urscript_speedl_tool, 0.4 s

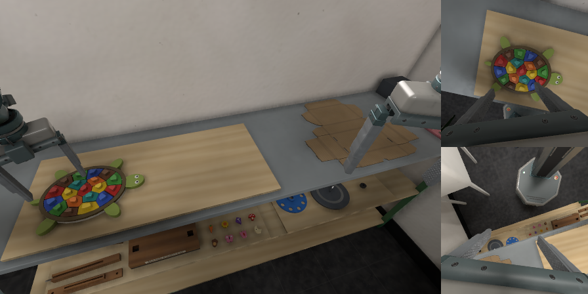R 315 311 248, 0 100 0, -98 0 20, 128. L -416 443 316, 0 100 0, 79 0 61, 110. Base. Camera 573, 0 71 71, 100 0 0

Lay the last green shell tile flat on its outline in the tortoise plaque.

speedl(in_tool([-0.001, -0.001, 0.000, 0.00, 0.00, 0.00]), a=5) # right
rq_move(0) # right
speedl(in_tool([-0.015, 0.044, -0.030, 0.00, -0.01, 0.00]), a=5) # left
rq_move(0) # left
set_base([0.000, 0.000, 0.000])
